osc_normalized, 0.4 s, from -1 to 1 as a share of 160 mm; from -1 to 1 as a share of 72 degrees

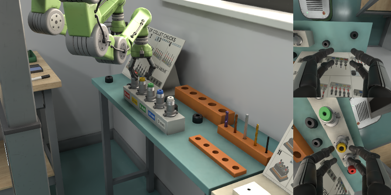R 430 142 136, 0 0 -100, -92 38 0, 36, tips 18 -26 146, 18 25 147, -18 22 146, -18 -22 147. L 442 423 189, 1 0 -100, 0 100 0, 42, tips 18 29 146, 18 -29 147, -18 -29 146, -18 29 146. Base. Camera -199 -1179 655, 41 83 -39, 89 -45 -1

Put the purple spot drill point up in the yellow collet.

[0.016, -0.044, 0.168, 0.004, -0.003, -0.001, 0.49, 0.000, 0.008, 0.000, 0.000, 0.000, 0.000, 0.000, 0.000, 0.000, 0.000, 0.000, 0.000, 0.000, 0.000, 0.000, 0.000, 0.000, 0.000, 0.34, 0.000, 0.000, 0.000, 0.000, 0.000, 0.000, 0.000, 0.000, 0.000, 0.000, 0.000, 0.000, 0.000, 0.000, 0.000]
